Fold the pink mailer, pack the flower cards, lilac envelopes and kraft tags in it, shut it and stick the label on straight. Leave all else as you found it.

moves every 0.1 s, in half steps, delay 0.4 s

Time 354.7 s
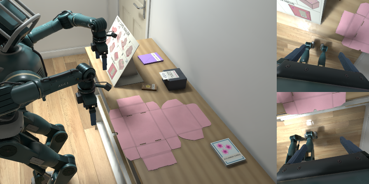C538 R455700461500600500540500408110e399639412 L458694556500600500541500409110e407656608

hold
L487506524
L469514559500502500500
L456520583498504499500
L453520586
L453520586498504500500
L455520585
L453522586498504500500
L453522586498504500500
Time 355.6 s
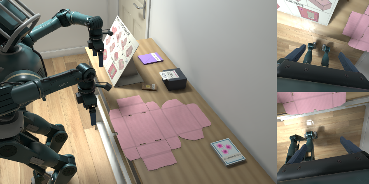C538 R455700461500600500540500408110e399639412 L450697571501600499540499408110e399660624

L455522585e428518559
L455520585500504500500
L455518585
L453520588498504500500
L453522586
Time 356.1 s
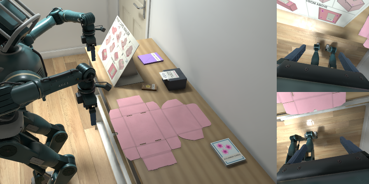C538 R455700461500600500540500408110e399639412 L437703594501600497537497407110e381666643

L455522585500504500500
L466516562
L484506529
hold
hold
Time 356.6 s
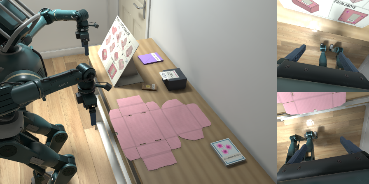C538 R455700461500600500540500408110e399639412 L425709618502600496533496406110e359673654

hold
hold
R505502503501498498500
R514502505504496493500
R521504509509492487500
R528506514512488483500
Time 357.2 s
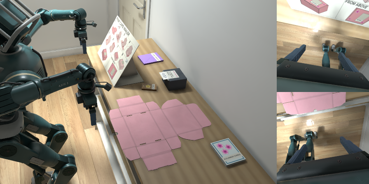C538 R455700461500600500540500408110e399639412 L422710621501600496533496406110e356674655

R537504518515484478500
R545502524518480473500
R551498533521476468500
R557492542522474462500
R564484552522470456500e518558479
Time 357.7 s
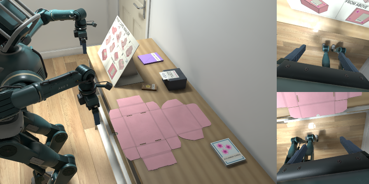C538 R461701464510599507547502412110e400645408 L423710621501600496533496406110e356674655

R565472562523466451500e526566481
R564458575525462442500e529570485
R562444586525460434500e535570491
R556428593522456429500e545568499
R548414597520456421500e551562508
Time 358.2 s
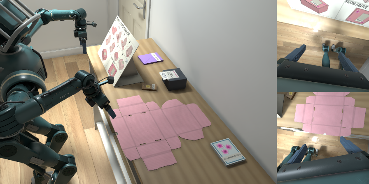C538 R476699475537587532568498426110e404659403 L422710621501600496533496406110e356674655

R538406596516458414500e555556513
R523406595512460406500
R512408590507464402500
R498416585502468399500e555536530 Le500500498
R484424580499470393500e556526534
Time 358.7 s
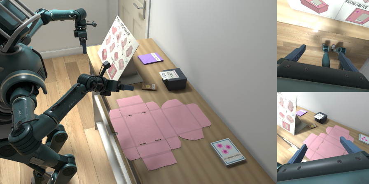C538 R491681499561543567579460454110e417677404 L423710621501600496533496406110e356674655

R466436578495474388500e552520535
R448452574496478384500
R427466571496478384500
R411482567497476386500e545502541
R396496562497474387500e540494538
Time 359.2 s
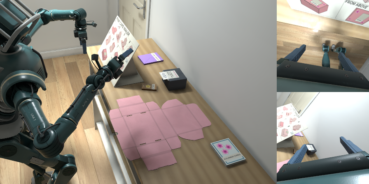C538 R491658523547486587524407472110e432686412 L423710621501600496533496406110e356674655

R386512555498472389500e539492540
R384530547498470391500e537490540
R387546536497468396500e532486538
R396562528496466400500e529482536
R410576518495464402500e527476537
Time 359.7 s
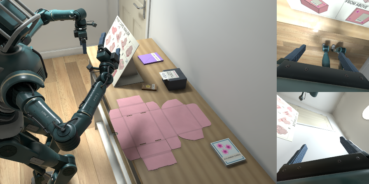C538 R467652542494464593434431469110e444688424 L423710621501600496533496406110e356674655

R428588507491462405500e526474539
R446596499488462408500e521468534
R469600491487462413500e519468535 Le496496501
R488598484484462419500e517468535
R507592480482464424500e514466534
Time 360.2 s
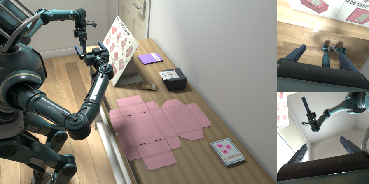C538 R439668550443499582418508444110e452683434 L423710621501600496533496406110e356674655

R525586475478464427500e512466532
R536574471477466431500
R546562468477470438500
R552550469476474444500
R556538470476476450500
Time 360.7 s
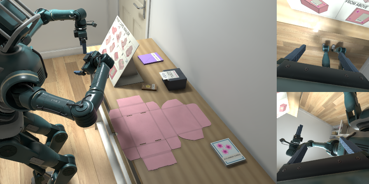C538 R435694546439557556467546417110e456674443 L423710621501600496533496406110e356674655

R555526470477478454500
R553516473478482460500
R548510476479486466500
R542506479483488471500
R535502483486490475500
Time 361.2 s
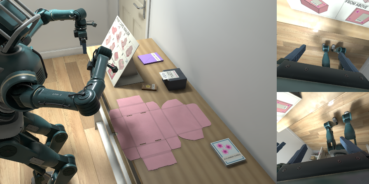C538 R449708537468591526513531406110e457667449 L423710621501600496533496406110e356674655

R529498485489494480500
R520496489491496488500
R511498495494498493500
R506500499
hold
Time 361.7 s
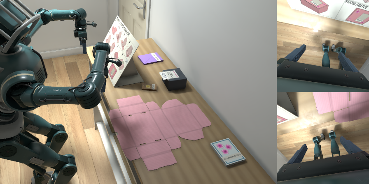C538 R460710531494600507531509405110e457663453 L423710621501600496533496406110e356674655

hold
hold
hold
B500498500
B501495500
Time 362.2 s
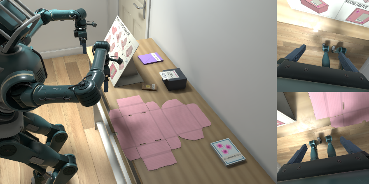C538 R463710530499600504532504405110e457662453 L423710621501600496533496406110e356674655

B502491500
B502488500
B502485500
B503483501
B503480501
B504477500
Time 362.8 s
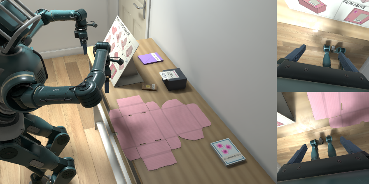C538 R465710527498600504532504405110e459662450 L425710618501600496533496406110e358674652

B504474500
B504472501
B505470501
B505469501
B505467500
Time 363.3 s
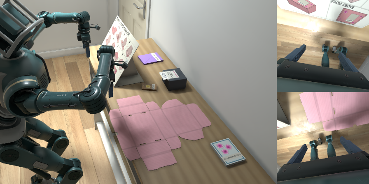C538 R471710518498600504532504405110e466662441 L431710609501600496533496406110e364674642

B506465500
B506463501
B506462501
B506462501
B506461501
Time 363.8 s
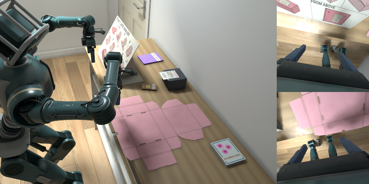C538 R480710503499600504533504406110e476662426 L440710594502600496533496406110e374674627

B507461501
B507460501
B506461501
B506461501
B506461500
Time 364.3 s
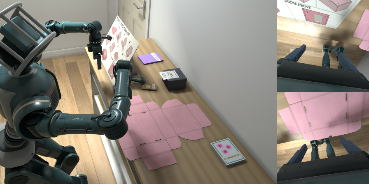C538 R492710486498600504533504406110e488662409 L451710577502600496533496406110e385674609

B506462500
B506464501
R498500500 B506465501
B505466501
B505468501
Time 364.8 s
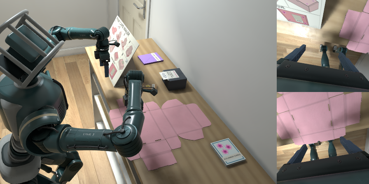C538 R504710468498600504533504406110e499662391 L463710559501600496534496406110e396674592

B505470501
B505472500
B504475500
B504477500
B503480501
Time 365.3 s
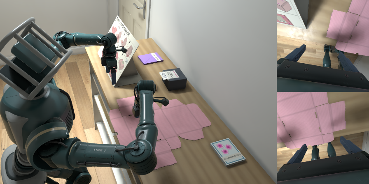C538 R514710453498600504534504406110e510662376 L473710544501600497534496406110e406674576

B503482501
B502485500
B502488500
B501492500
B501495500
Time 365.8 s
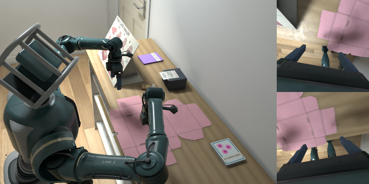C538 R521710444498600504534504406110e517662367 L479710534501600496534496406110e412674566

B500497500
hold
hold
hold
hold
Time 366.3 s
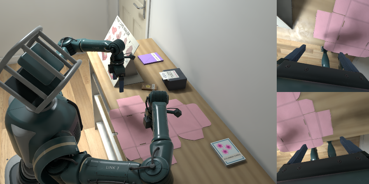C538 R523710440498600504534504406110e519662363 L482710530501600496534496406110e415674563

hold
E505500
E525500
E557500
E591501
E616501
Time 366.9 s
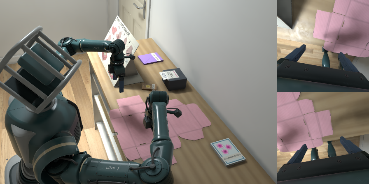C538 R523710440498600504534504406110e519662363 L482710530502600496534496406110e415674563

E627501
E621501
E599501
E564500
hold
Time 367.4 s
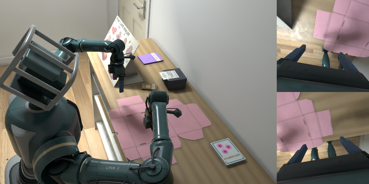C538 R523710440498600504534504406110e519662363 L482710530501600496534496406110e415674563

hold
hold
hold
hold
hold
